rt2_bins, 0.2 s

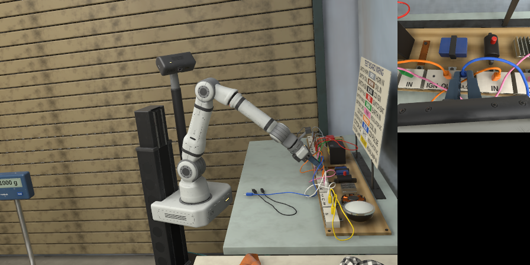R 648 109 894, 61 32 -72, 46 -89 -1, 11. Base. Camera 1146 -1566 1534, -53 81 -25, 85 51 -12

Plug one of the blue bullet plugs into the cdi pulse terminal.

0 129 128 131 125 134 128 255 128 128 128
